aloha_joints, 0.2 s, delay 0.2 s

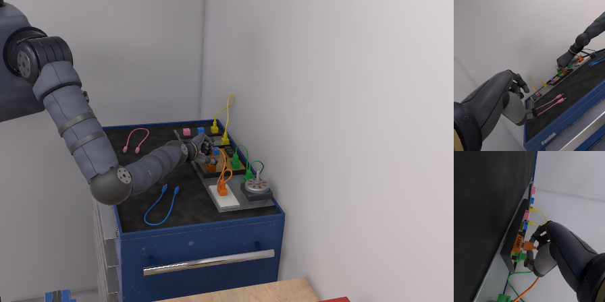R joints -2 47 -21 103 10 -13 -31, 562 -316 51, 80 -33 -49, 45 89 13, 5, tips 14 34 106, 18 63 109, 6 45 62, -10 43 56, -22 42 51. L joints -30 36 -8 129 101 -22 -76, 366 115 123, 50 -55 -67, -44 50 -74, 8, tips 17 -30 106, 18 -64 108, 6 -43 74, -10 -40 66, -21 -39 60. Torso joints 894. Base. Camera -522 -1375 841, 65 61 -45, 70 -71 6
[-0.518, 0.629, -0.136, 2.252, 1.765, -0.375, -1.330, 0.09, 0.017, -0.030, 0.106, 0.018, -0.064, 0.108, 0.006, -0.043, 0.074, -0.010, -0.040, 0.066, -0.021, -0.039, 0.060, -0.033, 0.813, -0.365, 1.793, 0.170, -0.228, -0.538, 0.05, 0.014, 0.034, 0.106, 0.018, 0.063, 0.109, 0.006, 0.045, 0.062, -0.010, 0.043, 0.056, -0.022, 0.042, 0.051, 0.894, 0.000, 0.000, 0.000]

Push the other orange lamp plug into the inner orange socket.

[-0.509, 0.635, -0.144, 2.251, 1.753, -0.368, -1.313, 0.09, 0.017, -0.030, 0.107, 0.017, -0.064, 0.108, 0.006, -0.043, 0.074, -0.010, -0.040, 0.066, -0.021, -0.039, 0.060, -0.031, 0.806, -0.377, 1.767, 0.171, -0.211, -0.539, 0.00, 0.022, 0.060, 0.088, 0.026, 0.033, 0.085, 0.006, 0.045, 0.062, -0.010, 0.043, 0.056, -0.022, 0.042, 0.051, 0.893, 0.000, 0.000, 0.000]
